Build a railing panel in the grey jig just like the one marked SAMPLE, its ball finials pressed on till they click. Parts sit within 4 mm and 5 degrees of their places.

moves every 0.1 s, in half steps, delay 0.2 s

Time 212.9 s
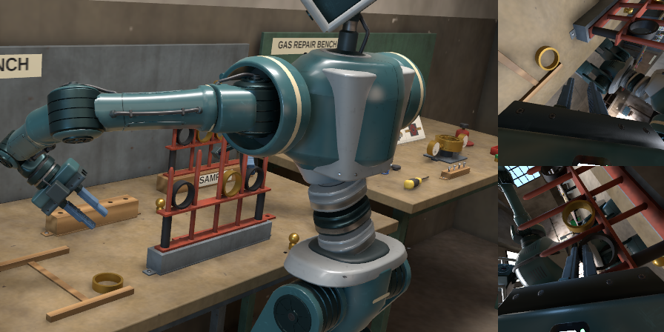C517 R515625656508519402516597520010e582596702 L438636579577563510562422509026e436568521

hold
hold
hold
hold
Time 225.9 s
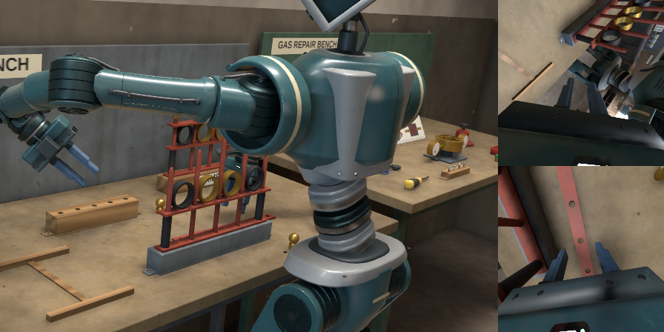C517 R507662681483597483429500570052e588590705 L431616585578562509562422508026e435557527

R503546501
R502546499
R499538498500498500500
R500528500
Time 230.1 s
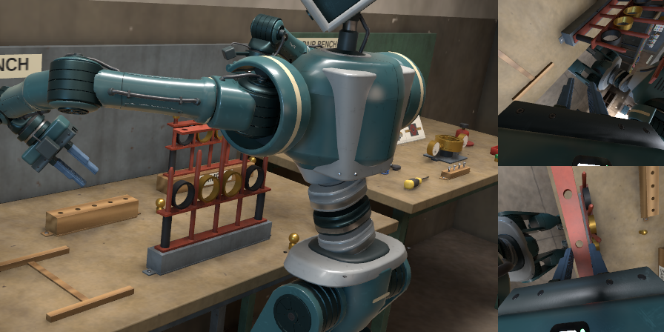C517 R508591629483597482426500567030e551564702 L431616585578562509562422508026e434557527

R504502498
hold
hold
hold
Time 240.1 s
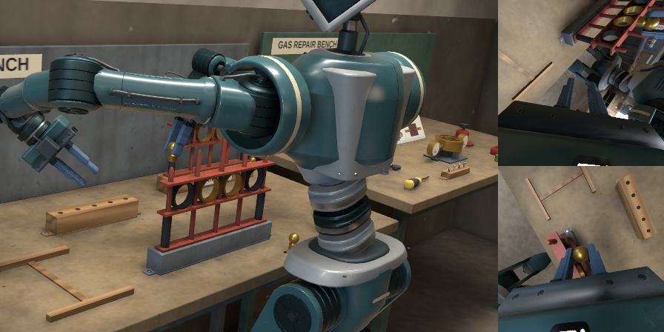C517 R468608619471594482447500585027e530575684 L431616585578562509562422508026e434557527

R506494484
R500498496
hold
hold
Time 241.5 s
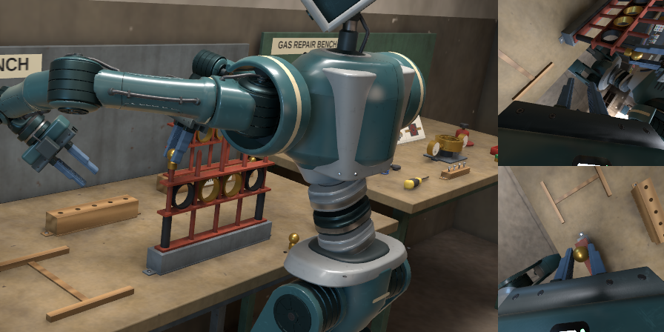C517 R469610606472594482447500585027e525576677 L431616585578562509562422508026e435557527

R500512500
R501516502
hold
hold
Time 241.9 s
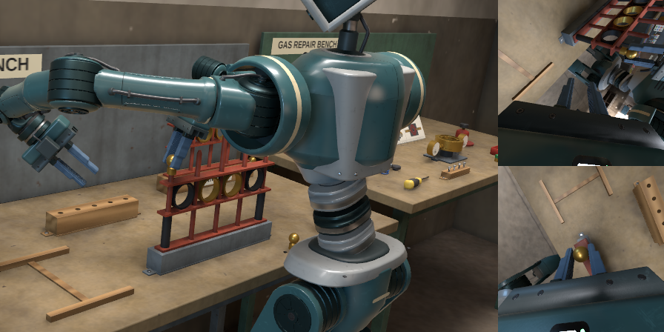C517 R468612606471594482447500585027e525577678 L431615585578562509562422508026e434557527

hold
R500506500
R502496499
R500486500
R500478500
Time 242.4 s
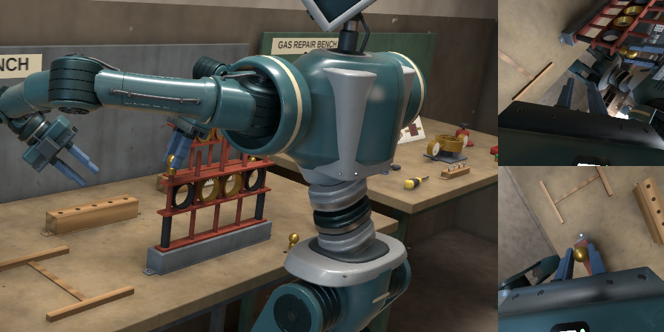C517 R469612606471594482447500585027e525576677 L431616585578562509562422508026e434557527

R502480499
hold
R500496500
hold
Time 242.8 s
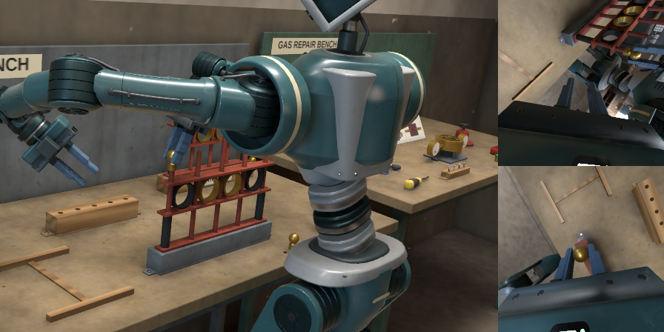C517 R469609606472594482447500585027e524575677 L431616585578562509562422508026e434557527

hold
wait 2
R500504500
R500510500
R500514500
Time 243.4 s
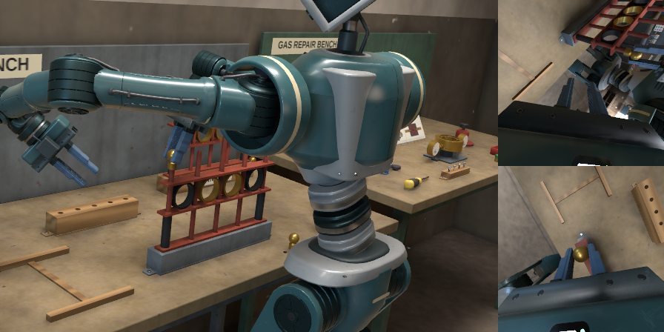C517 R469609606472594482447500585027e524575677 L431616585578562509562422508026e434557527

R500514500
hold
hold
hold
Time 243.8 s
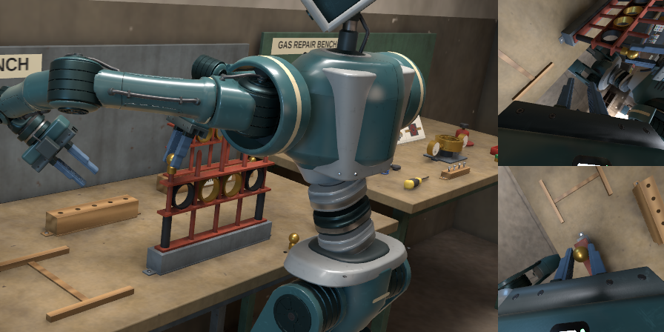C517 R468612606472594482447500585027e525576677 L431616585578562509562422508026e434557527

hold
R500502500500500500521
hold
hold
R500500500
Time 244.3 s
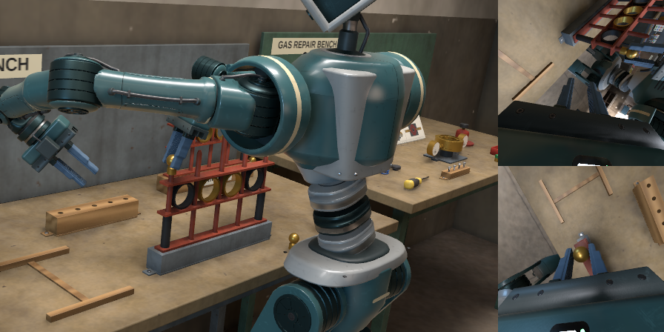C517 R468612606471594482447500585038e525576677 L431616585578562509562422508026e434557527

hold
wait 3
R509474505
R517450512
R517446521
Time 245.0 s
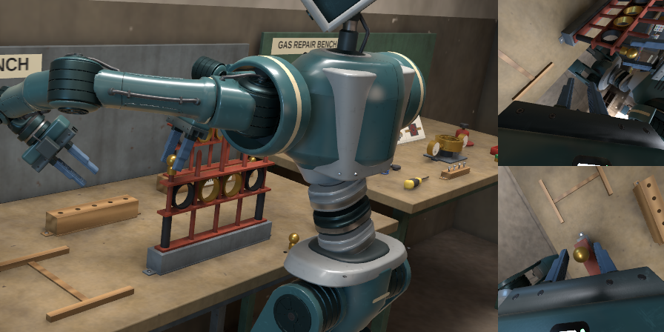C517 R469612606472594482447500585048e525575678 L431616585578562509562422508026e435557527

R513456532500498500500
R510464557498494501500
R511470583498492501500
R514478598498492501500
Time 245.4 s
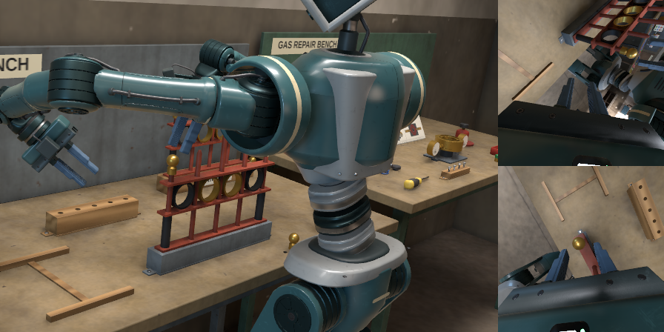C517 R472601612471594481446500584048e529571684 L431616585578562510562422508026e434557527

R514484602498492501500
R516490603498492501500
R521494603498492501500
R525500603496490502500
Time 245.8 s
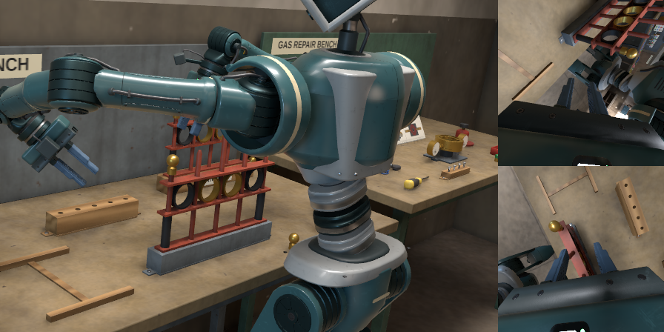C517 R475597633471593478441501581048e543571696 L431616585578562510562422508026e434557527

R529506602496488502500
R533512597496488502500
R539516595496486502500
R544522592496484502500
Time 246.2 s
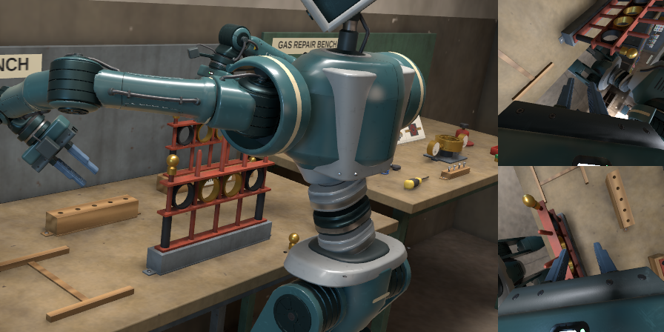C517 R482597655472592474435502576048e560574704 L431616585578562510562422508026e434557527

R550528587495482503500
R557538577495482503500
R564544569495480504500
R569552556494478505500
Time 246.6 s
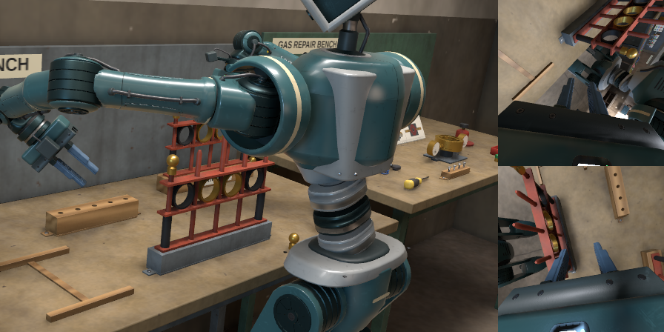C517 R491601672473591468427503568048e574577707 L431616585578562510562422508026e434557527

R574558544493476503500
R577564527493476503500
R579568513495478503500
R580570500495478504500
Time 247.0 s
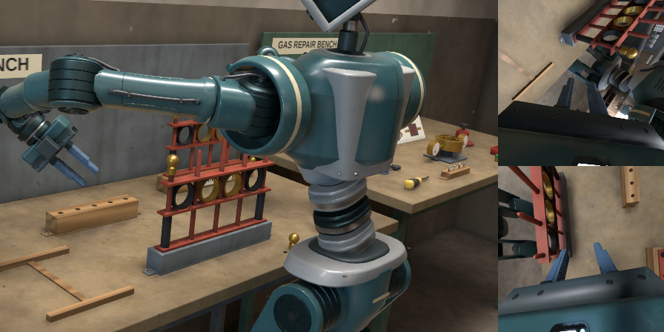C517 R508614685476588459416503554048e596582707 L431616585578562510562422508026e434557527

R577572490494478505500
R574574478493480503500
R571574468495482503500
R569572458496484502500
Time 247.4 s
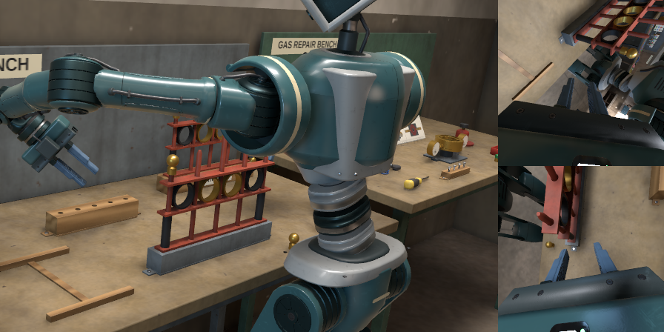C517 R525630684481585452408502540048e612583703 L431616585578562510562422508026e434557527

R566572453496486502500
R560572449496486502500
R555570445496488502500
R547562446496490502500
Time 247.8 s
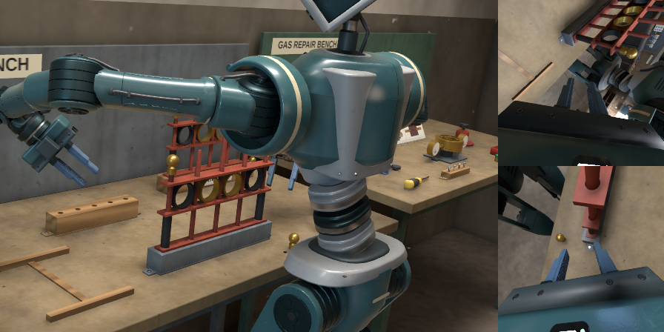C517 R539645675485584447404501529048e621582699 L431616585578562510562422508026e434557527

R539552452498492501500
R526532470
R511514486
hold
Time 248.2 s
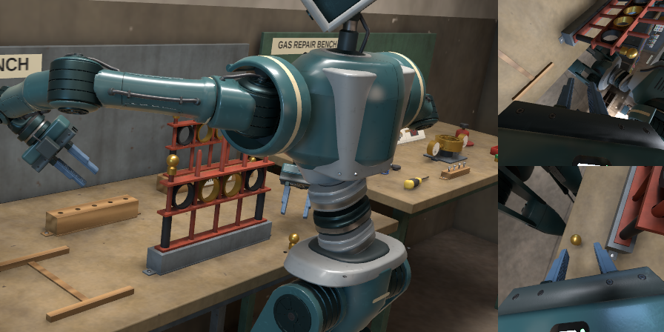C517 R548658664488582445402500521048e625583696 L431616585578562509562422508026e434557527

hold
hold
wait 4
R501500502
hold
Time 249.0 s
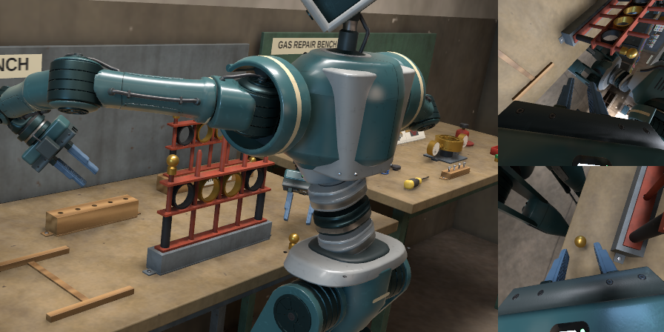C517 R549659663488582445402500522048e625584696 L431616585578562509562422508026e435557527

hold
hold
R498518487498500501500
R497536475
R497544470
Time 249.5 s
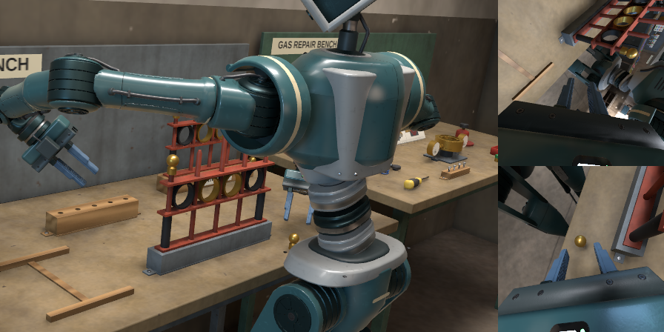C517 R549660662488582444402500522048e624584696 L431616585578562509562422508026e434557527

R496540473500498500500
R496532478
R497524484
R498512492
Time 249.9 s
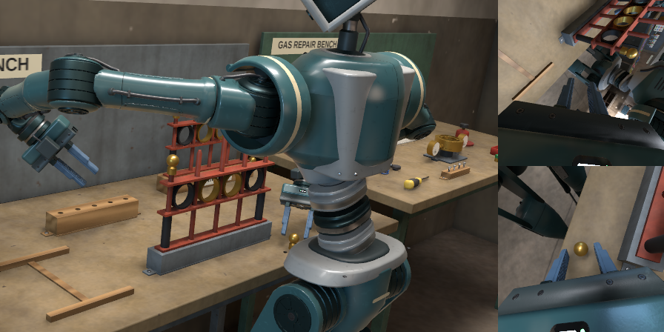C517 R548668656488582444402500521048e622590695 L431616585578562509562422508026e434557527

hold
R500500500
hold
R500500500500500500460
R500500500500500500460
R500500500500500500460
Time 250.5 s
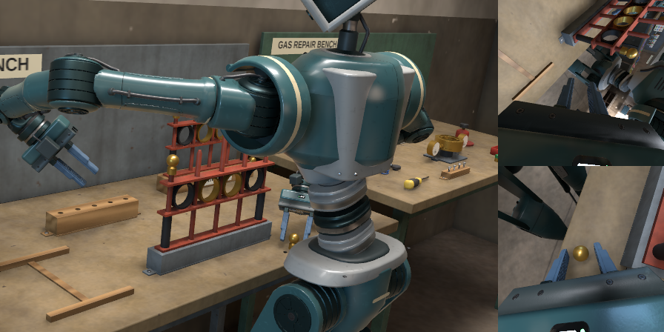C517 R548670655488582444402500521047e621592695 L431616585578562509562422508026e434557527

R500500500500500500466
hold
hold
hold
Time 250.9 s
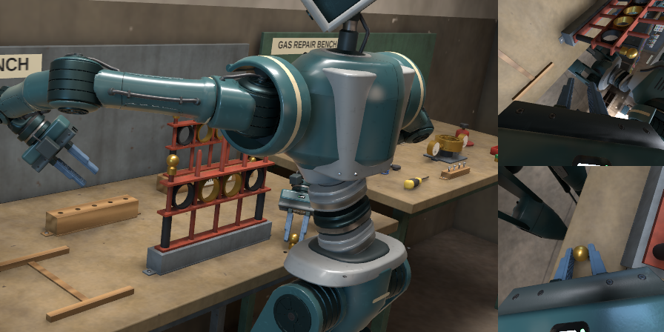C517 R548670655488582444402500521027e621592695 L431616585578562509562422508026e435557527

hold
R499470503
R499438507
R496412515
R494400520
R492394526
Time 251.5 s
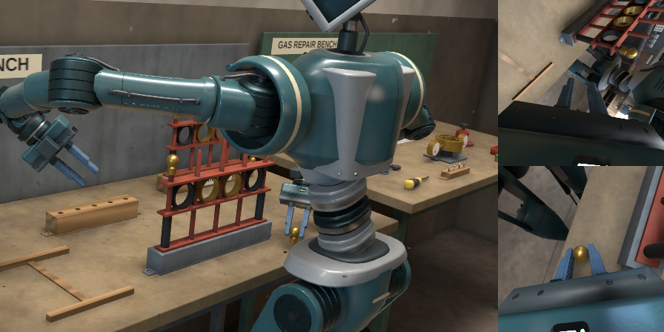C517 R548662656488582444402500521027e624586696 L431616585578562509562422508026e435557527

R491392527
R487392524
R486394522
R481396520
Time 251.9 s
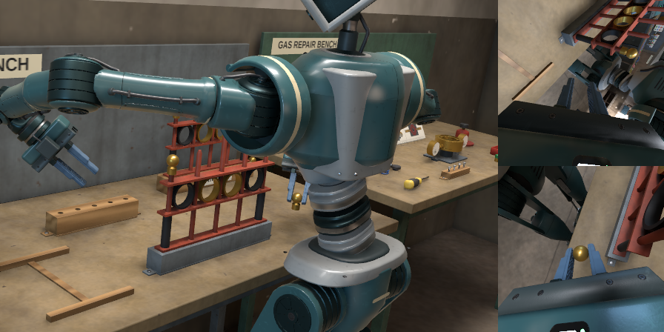C517 R546638662488582444402500521027e626577697 L431616585578562509562422508026e434557527

R477394518
R474394515
R470396512e461494521
R464398508
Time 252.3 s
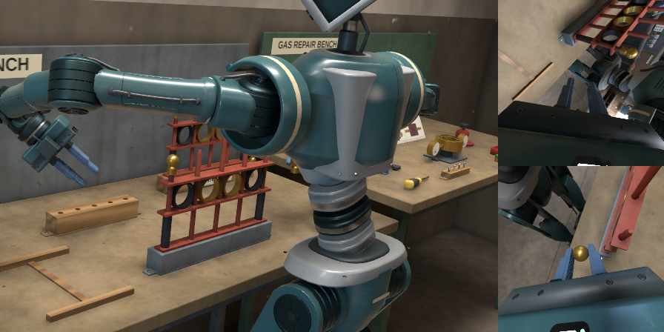C517 R542615666488582444402500521027e622574700 L431616585578562509562422508026e434557527

R459400502
R450402493
R444408485
R434418474
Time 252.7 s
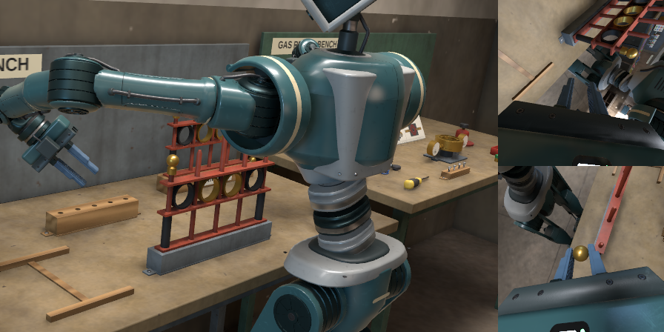C517 R534593668488582444402500521027e608574706 L431616585578562509562422508026e434557527

R426430462
R419452448e394478506
R417474438
R419496432
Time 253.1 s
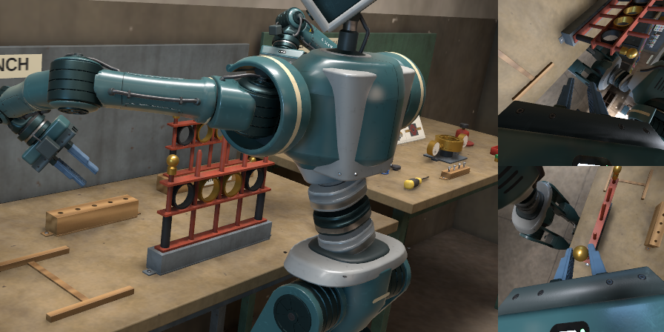C517 R519577661488581443402500521027e584570710 L431616585578562509562422508026e434557527

R422516429
R427534426
R432548428
R442564430
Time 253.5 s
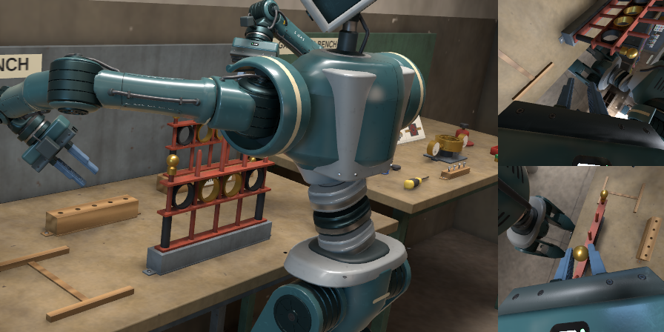C517 R501577647488582443402501521027e564570706 L431616585578562509562422508026e435557527

R452572437
R465572450
R478564464
R490544478
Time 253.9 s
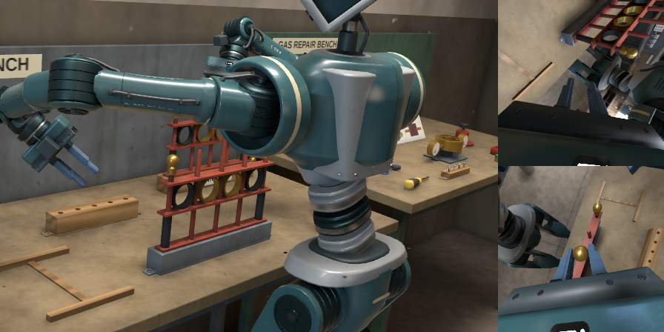C517 R489590633488582443402500521027e553576701 L431616585578562509562422508026e435557527

R496520491
hold
hold
hold
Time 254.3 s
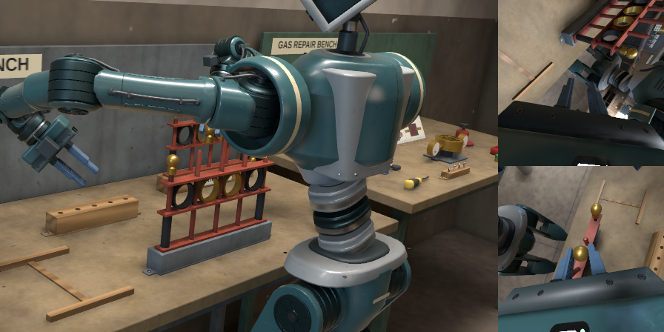C517 R487598629488581443402500521027e552579700 L431616585578562509562422508026e435557527

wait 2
R490502478
R478506459
R479510461
R485514474
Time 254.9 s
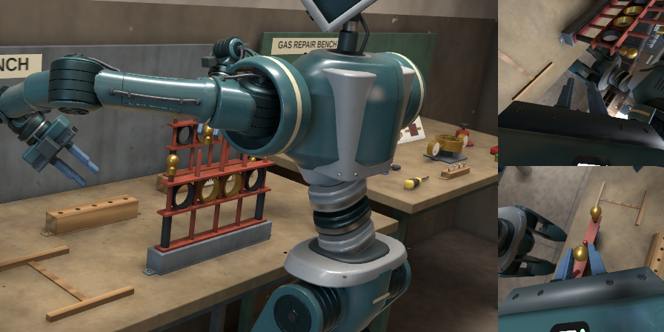C517 R485599624488581443402500521027e548580698 L431616585578562509562422508026e435557527

R494520487
R498522496
R500522500
R501518502
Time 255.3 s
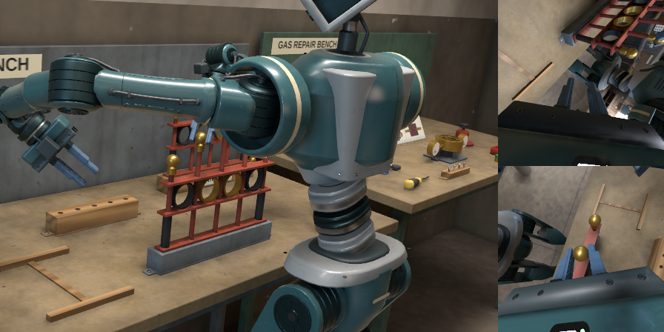C517 R483603621488581443402500521027e546581696 L431616585578562509562422508026e435557527

R501514502
R500516500
R500516500
hold
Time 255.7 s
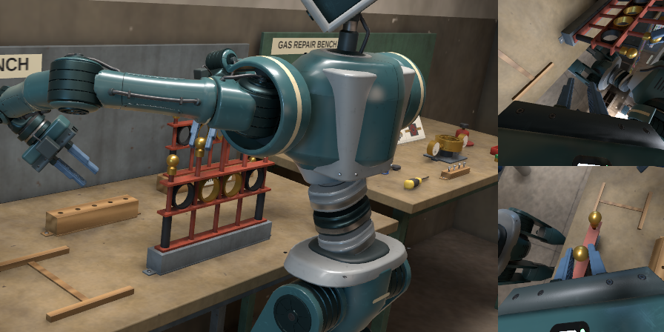C517 R483604621487581443402499521027e547583696 L431615585578562510562422508026e435557527

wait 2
R503506501
R503496501
R500486500
R499478498
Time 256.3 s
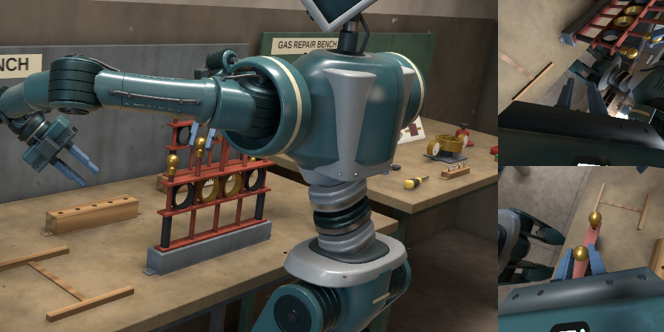C517 R483604621487581443402499521027e547583696 L431616585578562509562422508026e435557527

R500482500
hold
R501496502
hold
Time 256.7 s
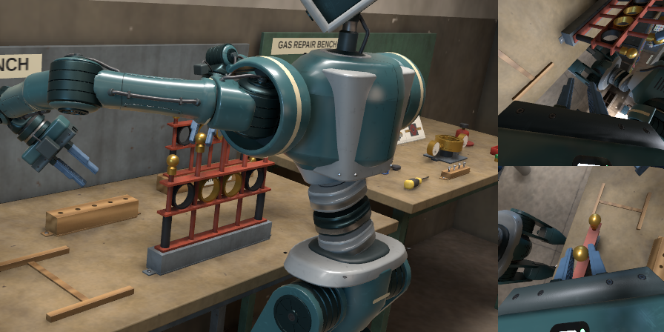C517 R483602621488581443402500521027e546581696 L431616585578562509562422508026e435557527

hold
R500496500
hold
hold
hold
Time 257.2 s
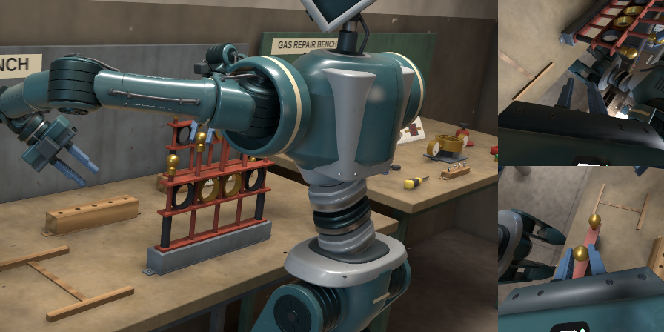C517 R483601621488581443402500521027e546581696 L431616585578562509562422508026e435557527

R502506499
R502512499
R500514500
R500512500
R500508500
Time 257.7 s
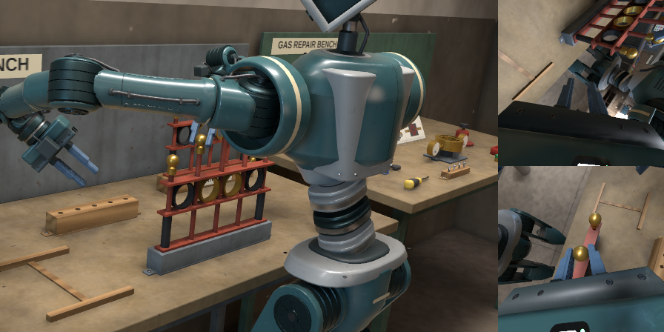C517 R483603621487581443402500521027e546582696 L431616585578562509562422508026e435557527

hold
hold
R500502500500500500521
hold
